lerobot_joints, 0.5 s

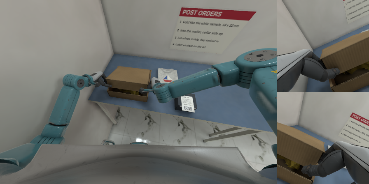R joints 89 25 -121 114 19 -73 137, 476 -64 130, 21 26 -94, 95 -27 14, 31, tips 48 3 121, 20 49 125, 4 49 125. L joints 15 23 -8 107 30 -66 20, 516 221 130, 13 -31 -94, -99 1 -14, 14, tips 49 -20 121, 20 -49 125, 5 -49 124. Torso joints 376. Base. Camera 117 1 620, 56 1 -83, 1 -100 0
{"right_j1.pos": 88.5, "right_j2.pos": 24.9, "right_j3.pos": -120.8, "right_j4.pos": 113.9, "right_j5.pos": 18.9, "right_j6.pos": -73.4, "right_j7.pos": 136.5, "right_grip.pos": 32, "right_thumb_x.pos": 48.4, "right_thumb_y.pos": 3.4, "right_thumb_z.pos": 120.6, "right_index_x.pos": 20.5, "right_index_y.pos": 48.5, "right_index_z.pos": 125.1, "right_middle_x.pos": 4.2, "right_middle_y.pos": 49.4, "right_middle_z.pos": 125.1, "left_j1.pos": 15.3, "left_j2.pos": 22.8, "left_j3.pos": -8.1, "left_j4.pos": 107.5, "left_j5.pos": 29.7, "left_j6.pos": -65.6, "left_j7.pos": 19.7, "left_grip.pos": 14, "left_thumb_x.pos": 48.8, "left_thumb_y.pos": -20.5, "left_thumb_z.pos": 120.8, "left_index_x.pos": 20.3, "left_index_y.pos": -49.3, "left_index_z.pos": 124.9, "left_middle_x.pos": 4.5, "left_middle_y.pos": -49.5, "left_middle_z.pos": 124.4, "t1.pos": 376.0, "forward.pos": 0.0, "left.pos": 0.0, "turn_left.pos": 0.0}

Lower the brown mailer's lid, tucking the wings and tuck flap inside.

{"right_j1.pos": 88.4, "right_j2.pos": 24.5, "right_j3.pos": -120.6, "right_j4.pos": 113.7, "right_j5.pos": 19.1, "right_j6.pos": -73.5, "right_j7.pos": 136.5, "right_grip.pos": 32, "right_thumb_x.pos": 47.8, "right_thumb_y.pos": 3.4, "right_thumb_z.pos": 120.8, "right_index_x.pos": 20.5, "right_index_y.pos": 48.0, "right_index_z.pos": 124.9, "right_middle_x.pos": 3.7, "right_middle_y.pos": 49.6, "right_middle_z.pos": 124.8, "left_j1.pos": 15.4, "left_j2.pos": 22.6, "left_j3.pos": -8.3, "left_j4.pos": 107.6, "left_j5.pos": 29.4, "left_j6.pos": -65.7, "left_j7.pos": 20.0, "left_grip.pos": 14, "left_thumb_x.pos": 50.9, "left_thumb_y.pos": -20.2, "left_thumb_z.pos": 120.3, "left_index_x.pos": 20.3, "left_index_y.pos": -47.9, "left_index_z.pos": 124.3, "left_middle_x.pos": 3.8, "left_middle_y.pos": -49.8, "left_middle_z.pos": 124.6, "t1.pos": 376.0, "forward.pos": 0.0, "left.pos": -0.1, "turn_left.pos": 0.0}
